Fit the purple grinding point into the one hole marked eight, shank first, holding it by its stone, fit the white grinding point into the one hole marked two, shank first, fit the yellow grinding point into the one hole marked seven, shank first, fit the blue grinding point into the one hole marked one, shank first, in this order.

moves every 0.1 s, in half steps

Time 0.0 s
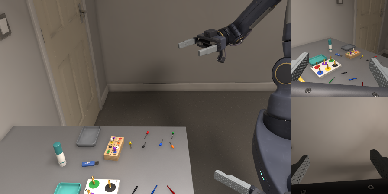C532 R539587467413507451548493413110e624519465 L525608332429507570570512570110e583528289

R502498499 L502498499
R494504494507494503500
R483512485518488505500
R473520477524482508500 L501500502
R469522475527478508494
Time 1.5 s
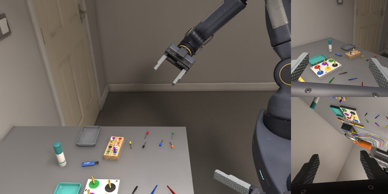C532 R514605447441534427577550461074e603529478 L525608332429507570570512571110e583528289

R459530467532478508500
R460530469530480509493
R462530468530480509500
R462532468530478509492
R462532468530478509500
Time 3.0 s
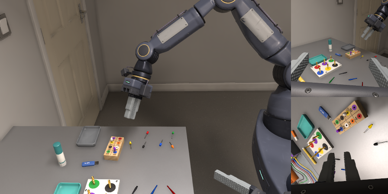C532 R482631422470581450554558561016e566540460 L525608332429507570570512571110e583528289

R472528475530478509500
R474526479530478509500
R475526480530478509500
R478526481530478509500
R478526481531478511500
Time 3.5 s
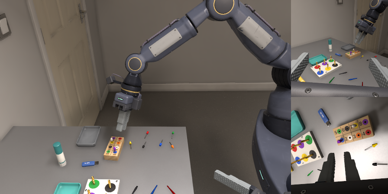C532 R474639416471590468535541584016e558544446 L525608332429507570570512571110e583528289

R479524483531478511500
R481522486530478509500
R485522488530478509500
R488522489530478509500
R492520491528478510500
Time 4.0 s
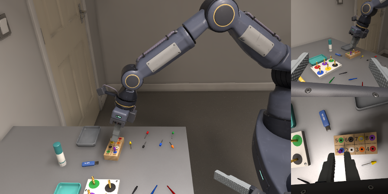C532 R470645412468594487513518598016e554547433 L525608332429507570570512571110e583528289

R493520493530478509500
R495518496526482507500
R496516498519486507500
R500512500512490504500
hold
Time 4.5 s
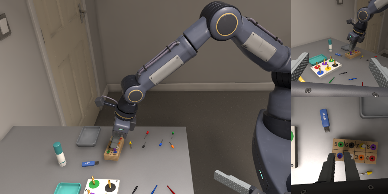C532 R468650411464593500499500600016e552550423 L525608332429507570570512571110e583528289

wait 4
R504498502
hold
R504498502
hold
hold
R500506500501500502500
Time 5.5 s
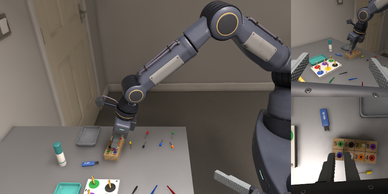C532 R469650411464593500499500600016e553549423 L525608332429507570570512571110e583528289

R500516500
R500522500
R499522503
R501518502
R503512501
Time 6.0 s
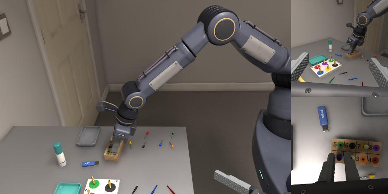C532 R468655411464593500499500600016e551552422 L525608332429507570570512571110e583528289

R503506501 L503498501
hold
R501500502
R501500502498500501484
hold
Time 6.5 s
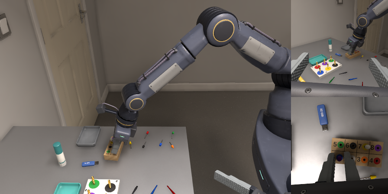C532 R468656411464593500499500600016e550553422 L525608331429507570570512571110e583528289

hold
hold
hold
hold
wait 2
R504492502
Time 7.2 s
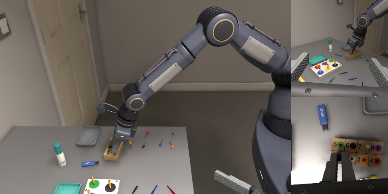C532 R468656411464593499499500600007e550553422 L525608331429507570570512571110e583528289

R504484502
R503474501
R501466502
R499452510
R498444526
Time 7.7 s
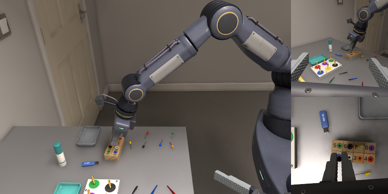C532 R468647412463593500499500600007e553549423 L525608331429507570570512570110e583528289

R494454552
R489472577
R489504577
R492528560
R496534534
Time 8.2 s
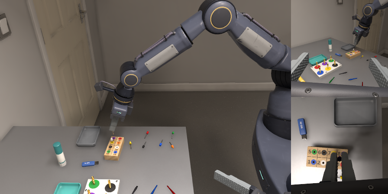C532 R465647429464593499499500600007e553549434 L525608332429507570570512570110e583528289

R498530516501500502500
R502522506
R502512503
hold
hold
hold
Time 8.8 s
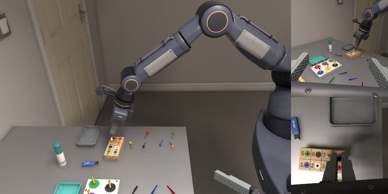C532 R465651430463593500499500600007e551551435 L525608332429507570570512571110e583528289

R501502502
R501506502
R501506502
R503504501
R503506501
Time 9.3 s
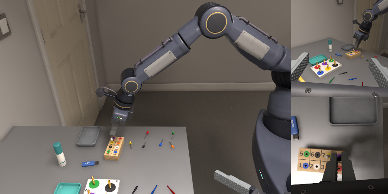C532 R465652430463593500499500600007e550552435 L525608332429507570570512571110e583528289

R501508502
hold
hold
R503498501
hold
hold
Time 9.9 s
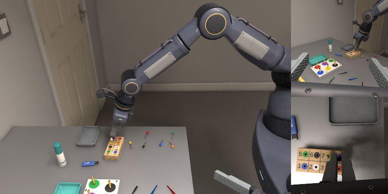C532 R465654430463593500499500600007e550553435 L525608332429507570570512571110e583528289

R503504501
R503510501
R501512502
R501510502
R501508502
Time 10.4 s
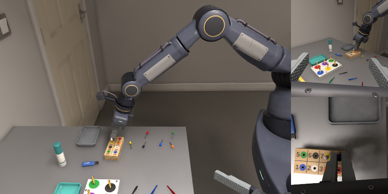C532 R465656430463593500499500600007e549554435 L525608332429507570570512571110e583528289

R503506501
hold
hold
R503502501500500500510
R503502501500500500506
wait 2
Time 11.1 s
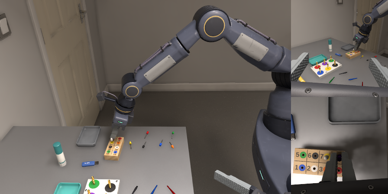C532 R465657430463593500499500600015e549554434 L525608332429507570570512571110e583528289

hold
hold
R502492503
R502486503
R503478501
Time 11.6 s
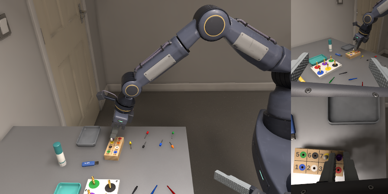C532 R465656430463593500499500600013e549554435 L525608332429507570570512571110e583528289

R502472499
R500468493499502498503
R498470479499508498500
R497480471499512498500
R498498472502512499500
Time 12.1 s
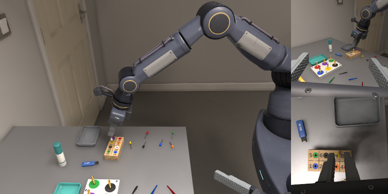C532 R464649425464593502505500600016e551551431 L525608331429507570570512571110e583528289

R500506486502508499500
R501504494
R501500502
hold
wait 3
R502506503
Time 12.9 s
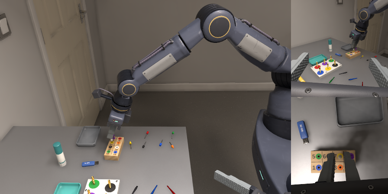C532 R464650424465593503508500600016e550552428 L525608332429507570570512571110e583528289

R502514503
R503520501
R503522501
R503518501
R503512501
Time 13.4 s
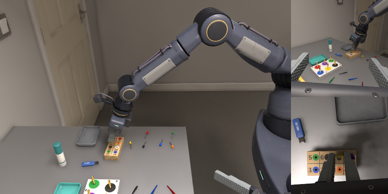C532 R464655424465593503508500600016e549555428 L525608332429507570570512571110e583528289

R501506502
R501504502
hold
R503498501
R503498501498500501484
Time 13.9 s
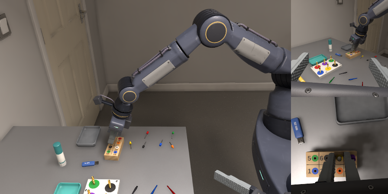C532 R464656424465593503508500600016e548556428 L525608332429507570570512571110e583528289

hold
hold
hold
hold
hold
R503490501
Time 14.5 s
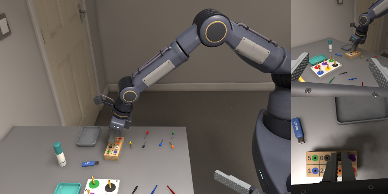C532 R464656424464593503508500600007e548556428 L525608332429507570570512571110e583528289

R503484501
R501474502
R504470499
R516466485
R528472470
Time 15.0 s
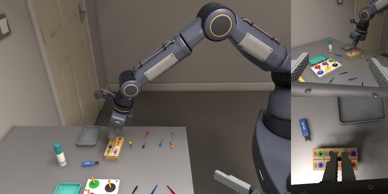C532 R466649422464593502508500600007e551551428 L525608332429507570570512570110e583528289

R528490467
R521508477
R512514490
R506510498
hold
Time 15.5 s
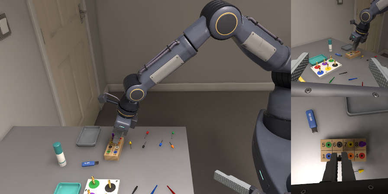C532 R469651417464593503508500600007e553549424 L525608332429507570570512570110e583528289

hold
hold
R500502500
R500504500
R501506502
R504506502
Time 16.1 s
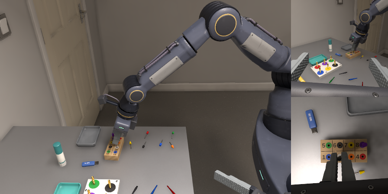C532 R469652417464593502508500600007e552550424 L525608331429507570570512571110e583528289

R503506501
R503506501
R501504502
hold
hold
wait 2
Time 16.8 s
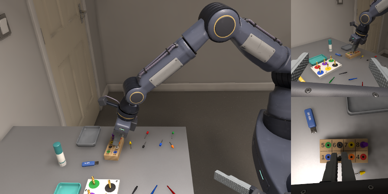C532 R469654417464593502508500600007e552551424 L525608331429507570570512571110e583528289

hold
R503506501
R503512501
R504514502
R501508502
R501506502
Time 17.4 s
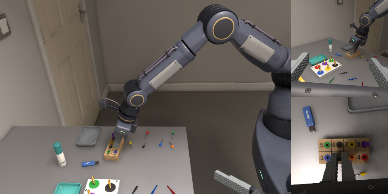C532 R469656417464593502508500600007e551552423 L525608331429507570570512571110e583528289

R501504502
hold
hold
R503502501500500500510
R503502501500500500506
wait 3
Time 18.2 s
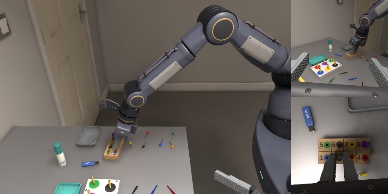C532 R469657417464593503508500600013e551553423 L525608332429507570570512571110e583528289

hold
R501494502
R502488503
R503478501
R503470501
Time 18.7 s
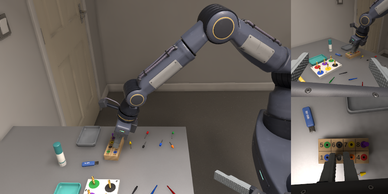C532 R469655417464593502508500600013e551551423 L525608332429507570570512571110e583528289

R501470502495506496500
R502480503488512489500
R505490504480518484500
R505492504476520482500
R508490504475522480503
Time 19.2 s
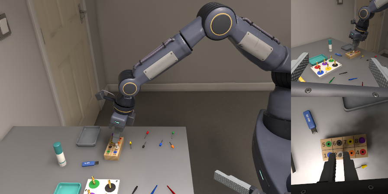C532 R469650417472596496518509598013e551552429 L525608332429507570570512571110e583528289

R511492505475522480500
R512492507475522480505
R512494507475520480500
R513494508475520480507
R514496510475522480500
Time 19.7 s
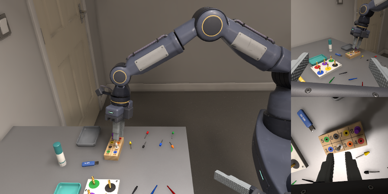C532 R472649419489596476542527587020e548556439 L525608332429507570570512571110e583528289

R514496510477520479500
R514498510477520479500
R514498510475522480504
R515500509475522480500
R515500509475520480500
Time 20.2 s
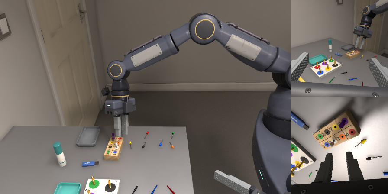C532 R475648421499591458561534571024e547562447 L525608332429507570570512570110e583528289

R515502509475520480500
R515504509475522480504
R515504509475522480500
R514506507475520480500
R513508508475520480500
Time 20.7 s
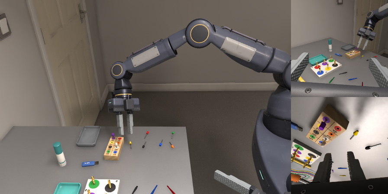C532 R479650423505577437581534547028e546569456 L525608332429507570570512570110e583528289

R512510507475522480500
R512512507477522479500
R511512505477522479500
R508514504475522480500
R508516504476520482500
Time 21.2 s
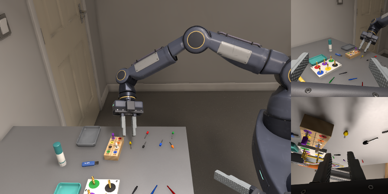C532 R481653425503561420594525523028e546577464 L525608332429507570570512570110e583528289

R507520503480516484500
R504514502486510490500
hold
hold
R502498499
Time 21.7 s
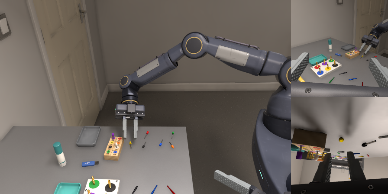C532 R481656425501552414597519512028e546583467 L525608332429507570570512570110e583528289

hold
hold
R504508502507500500489
R505516504513498501500
R504520502
R503522501
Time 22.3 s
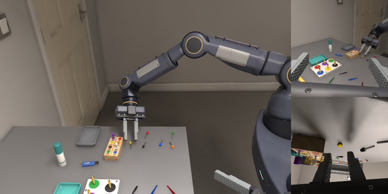C532 R482659426501556417597519515028e546583466 L525608332429507570570512571110e583528289

R503520501
R501514502
R500506500
R502502499
hold
R502502499500500500483
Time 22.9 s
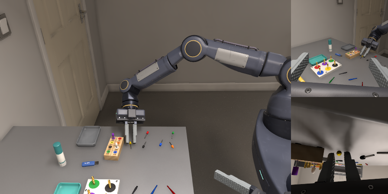C532 R482663426501556417597519514017e545585466 L525608332429507570570512570110e583528289

hold
hold
R502500499
hold
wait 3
R503492501
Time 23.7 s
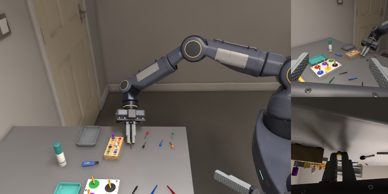C532 R482663426501556417597519515008e545586466 L525608332429507570570512571110e583528289

R502484499501498502500
R500480500510492508500
R500482500517486515500
R499482498523482521500
R497482499526482521500
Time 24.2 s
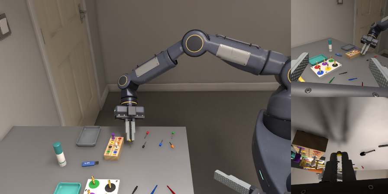C532 R481659425502565424593526525008e546578463 L525608332429507570570512571110e583528289

R494480499526480521500
R493480500525480520500
R488480501526480521500
R487482499524480522500
R489482498523480521500
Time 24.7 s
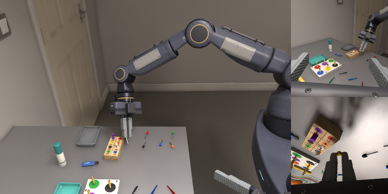C532 R478654425500581442580534549008e546568456 L525608332429507570570512571110e583528289

R487482499525482520500
R484482498526482521500
R484484498524480522500
R486486500524480522500
R486488500526482521500
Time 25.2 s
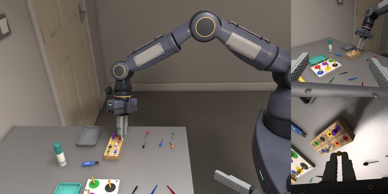C532 R474650425492592461563535569008e548559448 L525608332429507570570512571110e583528289

R484488498526482521500
R484488498526480521500
R486490497524480522500
R487492499524480522500
R488496501525482520500
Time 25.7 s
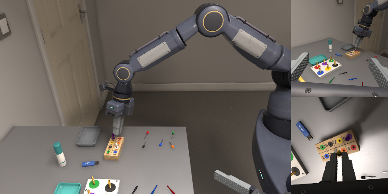C532 R470648424480596478545529585008e550553440 L525608332429507570570512571110e583528289

R488498501526480521500
R489500498524480522500
R492502498524482522500
R493504500523482521500
R496506501523482521500
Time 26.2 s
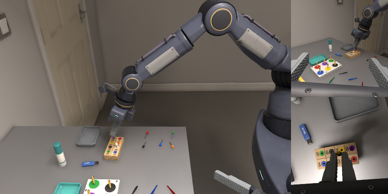C532 R466649424462593497522512597008e552549431 L525608332429507570570512571110e583528289

R498510501522484519500
R500512500517488515500
R500510500510492508500
R501508502
hold
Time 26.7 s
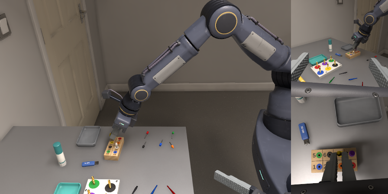C532 R466651423453588504512502599008e553549425 L525608331429507570570512571110e583528289

R502502503
hold
hold
R503500501
R501504502
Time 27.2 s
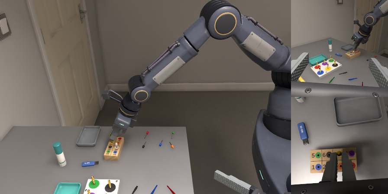C532 R466652424453588504512502599008e553549425 L525608332429507570570512571110e583528289

R502506503
R502506503
R503506501
R503506501
R503504501
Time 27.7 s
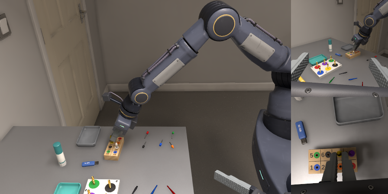C532 R466654424453588504512502599008e552550425 L525608332429507570570512571110e583528289

hold
hold
R501506502
R501512502
R501512502
R503508501
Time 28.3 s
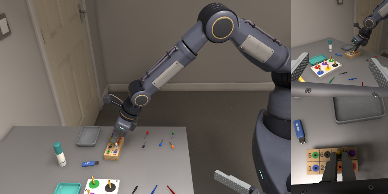C532 R466657424453588504512502599008e551552425 L525608332429507570570512571110e583528289

R503506501
R503504501
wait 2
R503502501500500500510
R503502501499500498505
hold
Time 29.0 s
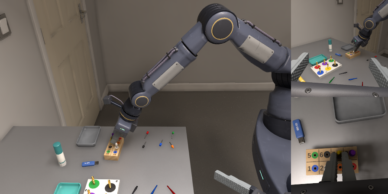C532 R466657424453588504512502599009e551552424 L525608332429507570570512571110e583528289

hold
R501500502
hold
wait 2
R501496502
R501490502
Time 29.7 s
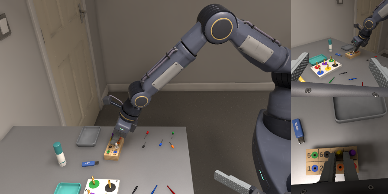C532 R466657424453588504512502599013e551552425 L525608331429507570570512571110e583528289

R503480501
R503468501
R503468501502496496500
R506480501508486487500
R509488503513480480500
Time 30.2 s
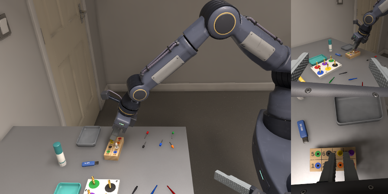C532 R466652424457590504508499600013e552549426 L525608331429507570570512571110e583528289

R516490502515476476500
R521490503515476476503
R528490503517476475500
R534490504517476475505
R537492502517474475500
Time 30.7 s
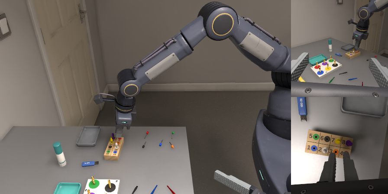C532 R472649424477597511484485598018e551551427 L525608332429507570570512571110e583528289

R538494504515476476500
R543494503514476474500
R545494504515476476504
R548496504517476475500
R548498504517476475500e501504476
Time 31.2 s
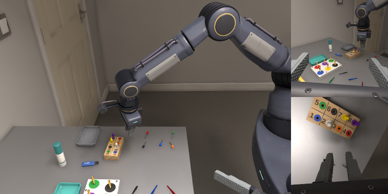C532 R483648425496598522458479588022e552550424 L525608332429507570570512571110e583528289

R549500506516476473500
R549500506515476476504
R551502505515476476500
R550504503517476475500
R545506504517476475500
